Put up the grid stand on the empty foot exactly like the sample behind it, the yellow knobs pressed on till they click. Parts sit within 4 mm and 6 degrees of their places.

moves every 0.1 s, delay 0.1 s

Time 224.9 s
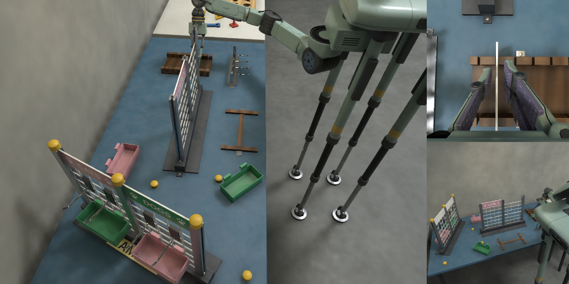C548 R479706585495589455401500512020e569671592

R501526500
R500522500
R501515500
R500508500
hold
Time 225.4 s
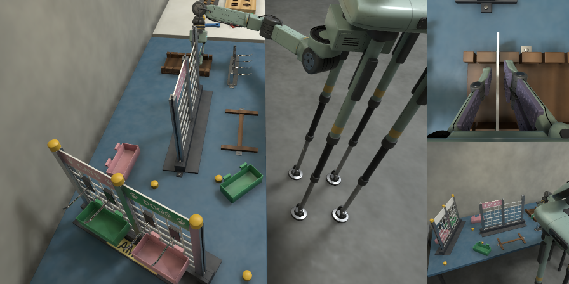C548 R480718585495589455401500511020e570677593

hold
R500500500500500501480
hold
hold
hold
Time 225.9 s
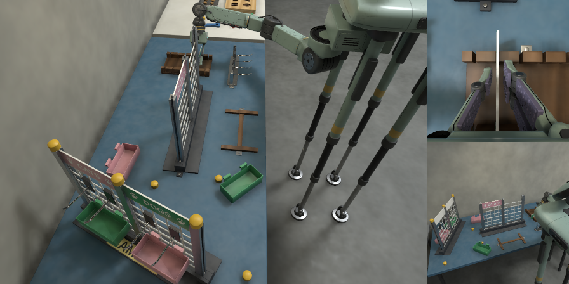C548 R479718585494589455401499512012e570677593

hold
hold
hold
hold
R500498500
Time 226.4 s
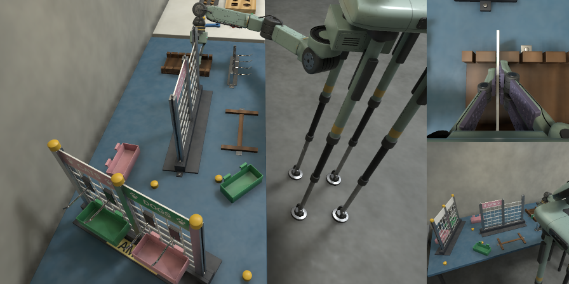C548 R479718585494589455401499511003e571677593

R500486500
R500472500
R500461497
R498457494
R495452486
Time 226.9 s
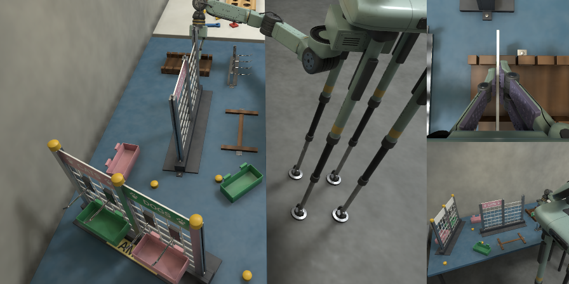C548 R480708584494589455401499512003e570672593

R493451479501500500500
R491452474e491465493
R490454472500501501500e493464493
R489455469500501501500
R490457468500501501500
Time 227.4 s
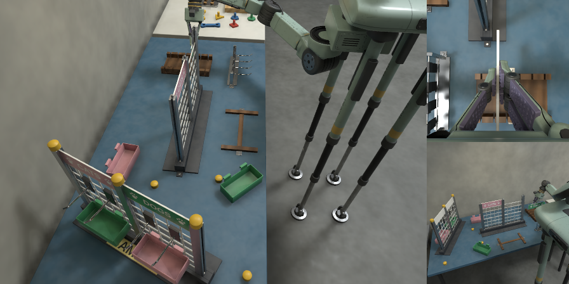C548 R475682573493590456401498512003e565655590

R490457466500501501500
R490457466501501501500
R491457465501501501500
R491458465
R492459464500501501500
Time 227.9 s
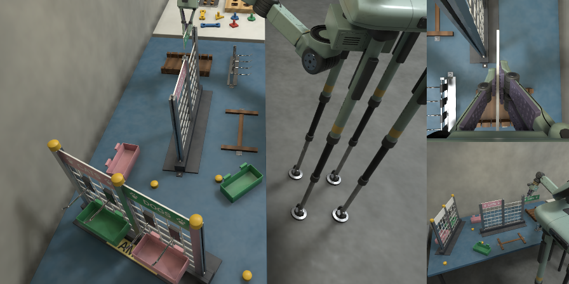C548 R470659555491590458401496514003e558642582

R493459462500501501500
R495461462500502501500
R497462459
R499465458501500500500
R502468456
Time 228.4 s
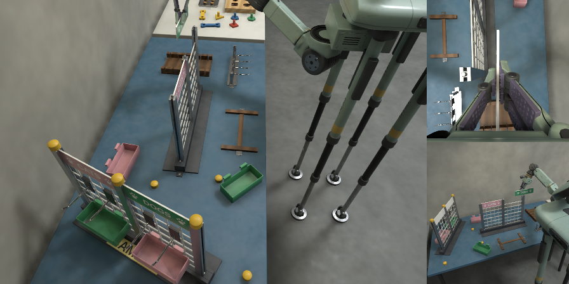C548 R466635533489590458401495516003e548627567

R507475453501500499500e491487478
R512482452501499498500
R516492452501498497500
R519500454501497497500
R517509465500497498500
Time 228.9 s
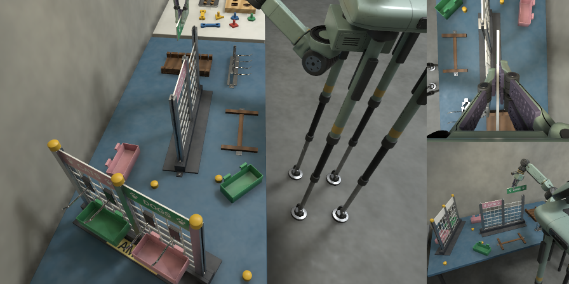C548 R471625510492591460401497514003e545622559

R512514478500498498500
R505511491
hold
R500500500
hold
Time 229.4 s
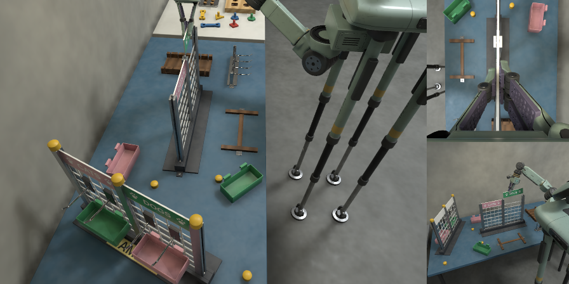C548 R476630499495592461401500512003e544623560

R500501500
R500504500
R500507500501500500500
R500508500
R500508499501500500500
R500505498
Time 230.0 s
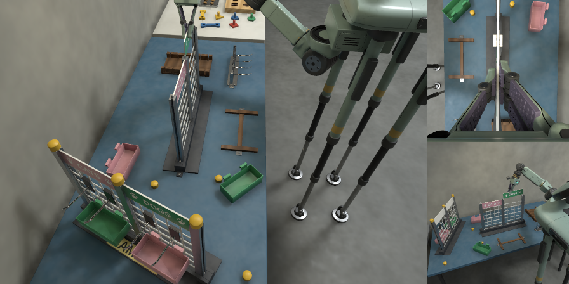C548 R476632498495592461401500512003e545625561

R500503497500500500500
R500503498497500500500
R500504500495500500500
R500505502494500500500
R501505502496500501500
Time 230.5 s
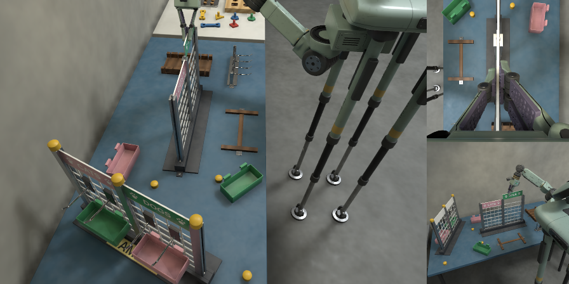C548 R476635498495590458401500512003e545628564

R500503502498500501500
hold
R500500500
hold
hold
hold
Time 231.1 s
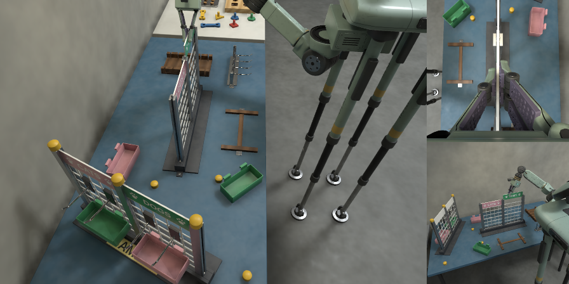C548 R476636498494589455401500512003e545629565

R500511501
R500523502
R500528502
R500525501
R500516500
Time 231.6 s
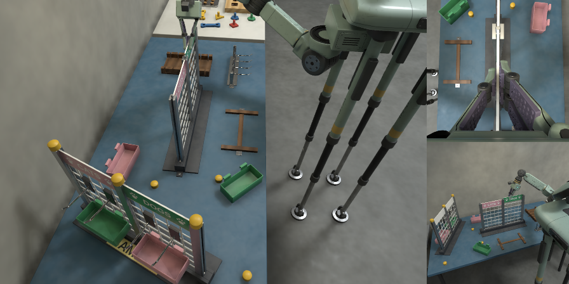C548 R476647499494589455401500512003e546635570

R500507500500500500514
R500502500
R500501500
hold
hold
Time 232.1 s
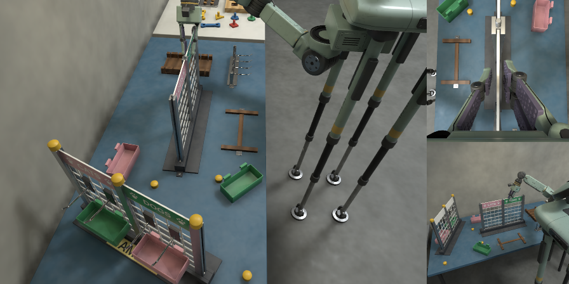C548 R476649499494589455401500512020e546636571

hold
R500498500
R500486500
R500474499500500500524
R502471496500499500500
R504475491501498500500
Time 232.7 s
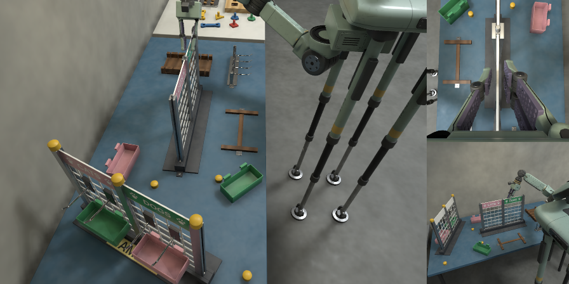C548 R476641499494589455401500512021e546632567

R509478481502495502500
R514479469503491503500
R518485460504489504500
R519493454504488504500
R518505453503489503500
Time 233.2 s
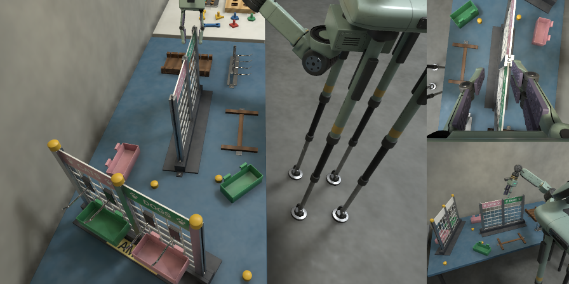C548 R482631486496591458400496500044e543625559

R517515454503490501500
R515524458503491500500
R513530461502492500500
R511535464502494500500
R510538465502495500500
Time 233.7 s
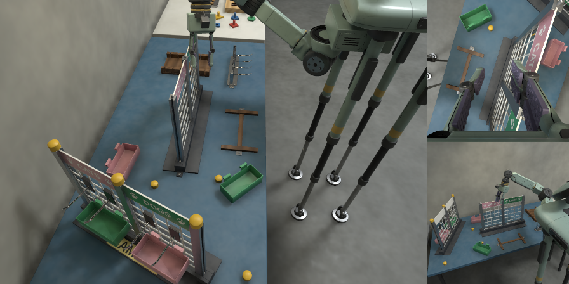C548 R490640462501593464402494481044e536626549

R509540466502495500500
R508541468502495500500
R508542469502495499500e488512484
R507541470502496499500
R507541470502496500500
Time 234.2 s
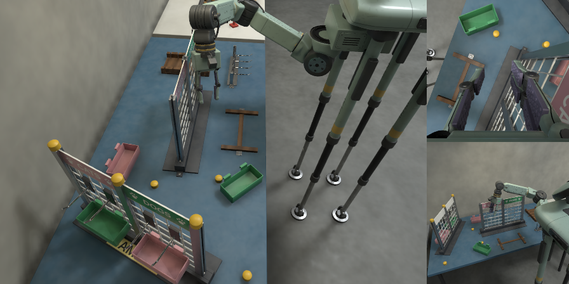C548 R495662444505595468404495472044e529632541

R507544470502496500500
R506544471502497499500
R506544471502497499500
R506543472501497500500
R506544474501497500500
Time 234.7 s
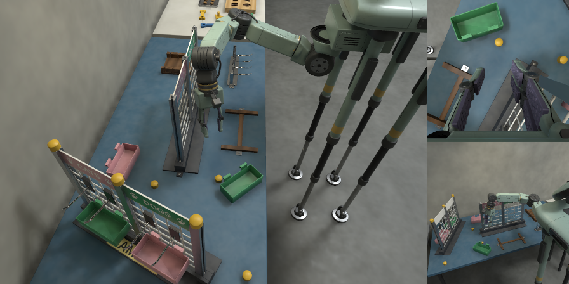C548 R498685428509596473406498465044e522641529

R506546475502497500500
R505544477502498500500
R504538482
R503529488500499500500
R502515494
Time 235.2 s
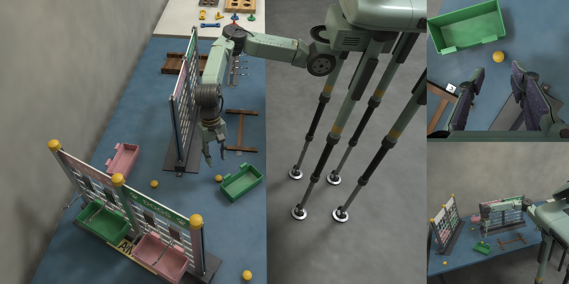C548 R501709415510597477408500461044e518651517

hold
hold
hold
R501512496
R503524492
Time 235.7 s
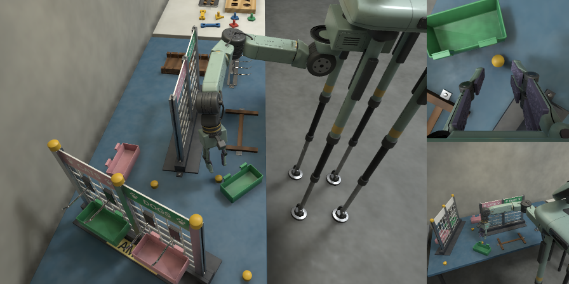C548 R502713414510597476408500460044e518654515

R504529491
R503527492
R502517495
R501509498
hold
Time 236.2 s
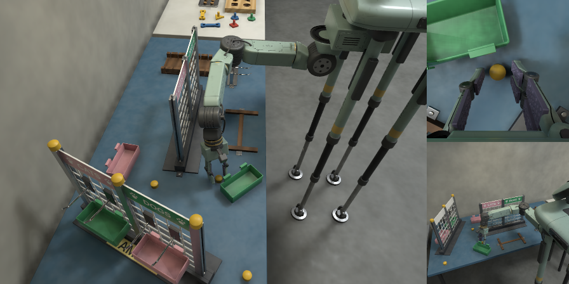C548 R503725410511597476408500460044e517659512

hold
R500499500500500500460
R500500500500500500460
R500500500500500500460
R500500500500500500462
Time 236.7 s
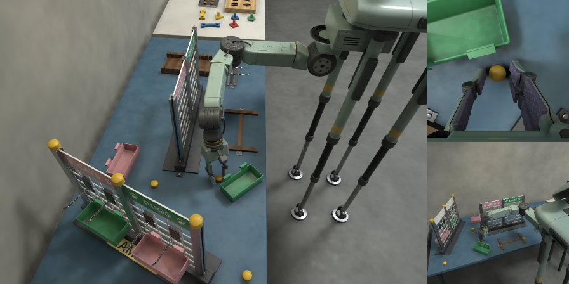C548 R503726410510597476408500460035e517659512

hold
hold
hold
hold
R500498500
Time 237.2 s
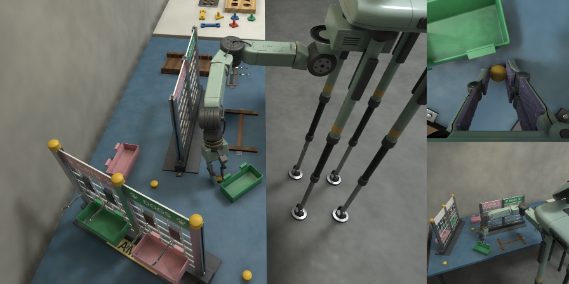C548 R503726410510597476408500460026e517659512

R500488501500501500500
R500477503500502500500
R500470511501505500500
R500467521501508500500
R500462528501511501500
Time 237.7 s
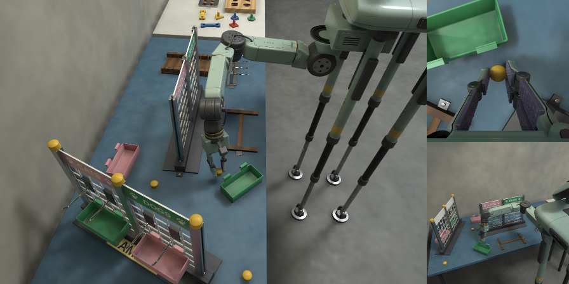C548 R503716413509597476406500465026e518655514

R500460531501513501500
R500458532502513500500
R500459533502513500500
R500459533501513500500
R500459534500513500500e514483529
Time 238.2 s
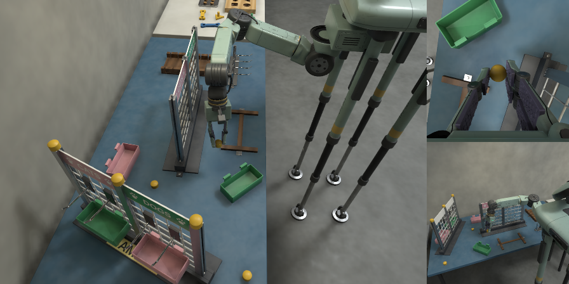C548 R503692432500597477400498491026e525638534

R499459533500513500500e512491527
R499460533500513500500e512492525
R499460533500512500500e510497523
R499460533500512500500e512495522
R498460534500512500500e516489522
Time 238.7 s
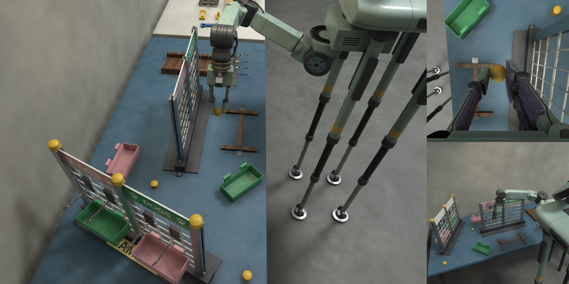C548 R503672448495597476401498512026e530634546

R498460534500512500500e518485521
R496460534499512500500
R494460535499512500500
R492461536499511500500
R488462535499511500500
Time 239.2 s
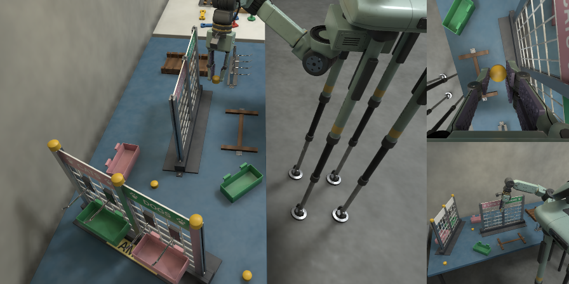C548 R502650466489596476406497534026e540627557

R482466534499512500500
R475471532500512499500
R467478528500512499500
R461484523500511499500
R463493514501509499500
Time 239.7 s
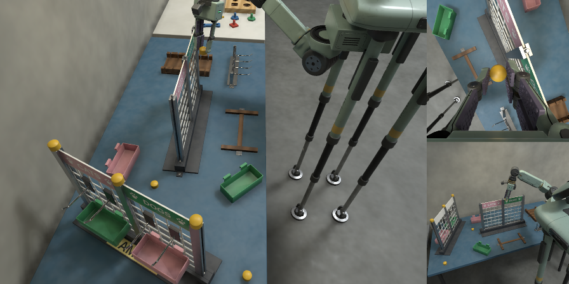C548 R487634485485596477416500555026e546621558

R470498506501507500500
R483501501
hold
hold
hold
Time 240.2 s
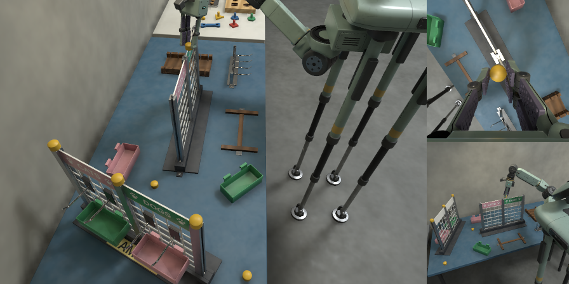C548 R479633487484597479420500560026e543620555

hold
R496502494
R492504489
R490505486
R491505488500500500500
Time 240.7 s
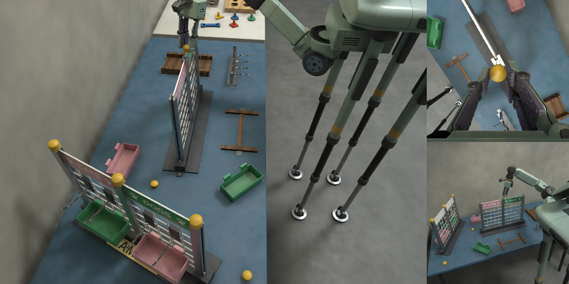C548 R476635483484597479420500560026e542620553

R495504493
R498505498
R500505500
R500504500
R500504500
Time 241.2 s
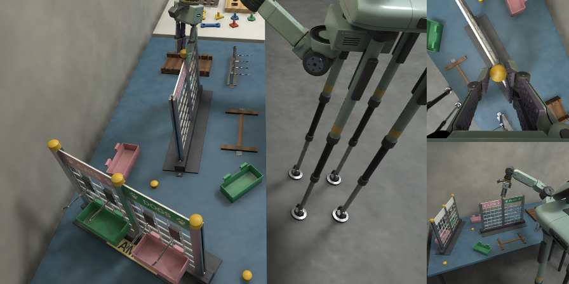C548 R474637481484597479420500560026e540621550

R500504500
hold
hold
hold
R500502500
R500505500
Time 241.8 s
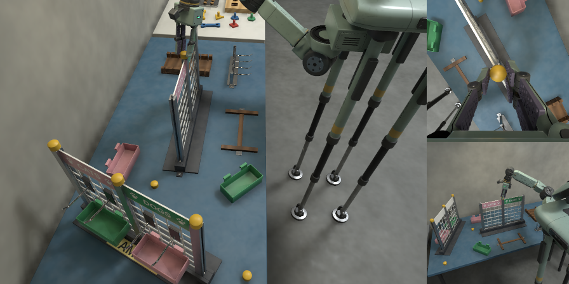C548 R474638481484597479420500560026e540621551

R500506500
R500506500
R499507499
R499509499
hold
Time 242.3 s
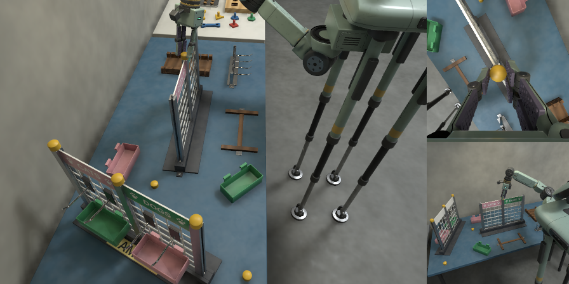C548 R475639481484596479420500560026e540622552

hold
R498505501
R498502501
R499500500
R500498500
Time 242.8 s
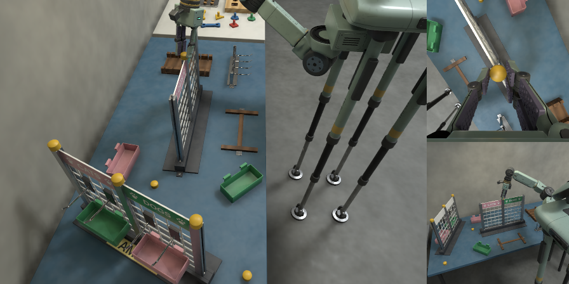C548 R474639481484596479420500560026e540622552

R500497500
hold
hold
hold
R501500500
R501501500500500500518
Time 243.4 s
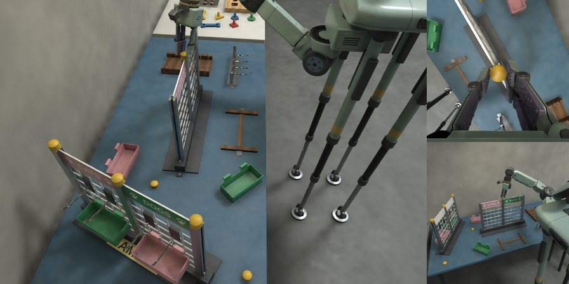C548 R474639481485597479420500560026e540622551

hold
R500501500
hold
hold
hold
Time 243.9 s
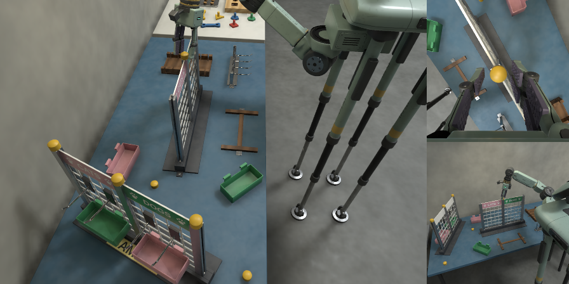C548 R474639481485597479420500560044e540622551

R500498501
R502489503
R504479504
R506476502500499500500
R508479498499497500500
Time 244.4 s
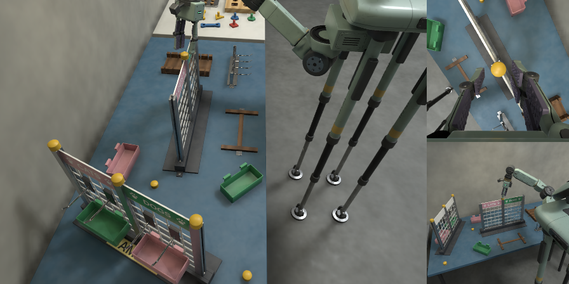C548 R476633482485597479420500559044e541620551

R514484489498493501500
R521489479498489501500
R526494471498485501500
R528497466498483501500
R523501470498486500500
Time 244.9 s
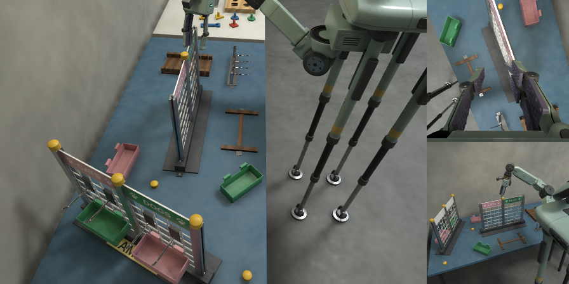C548 R486627472488596473410500543044e541617548

R517504477499489499500
R509503488500494499500
R503501496500498500500
hold
hold
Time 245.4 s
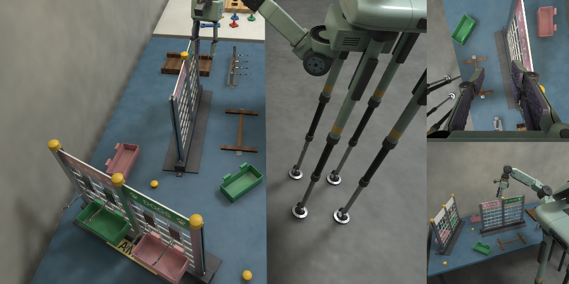C548 R492628464491595471405501531044e539618545

hold
hold
B499502500
B496507500
B492514500
B487522500
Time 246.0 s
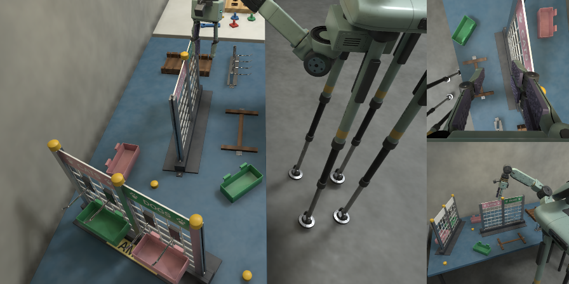C548 R493628461492595471405501531044e540619542

B483529500
B481534500
B479537500
B478539500
B477539499
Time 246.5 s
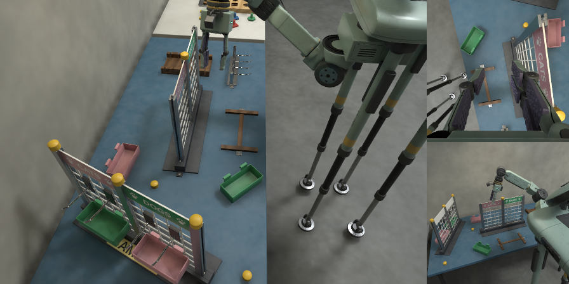C548 R500628444491595471405501531044e546618527

B478538499
B479535500
B482531500
B485526500
B488520500
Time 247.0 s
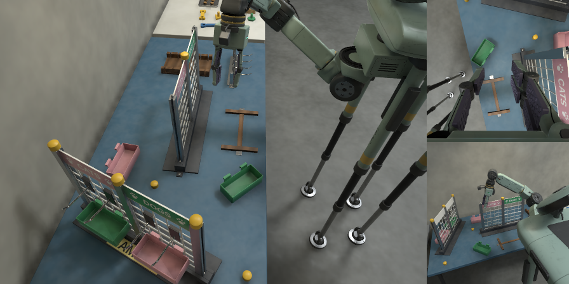C548 R509628424491595471405501531044e555618507

B493513500
hold
hold
hold
hold
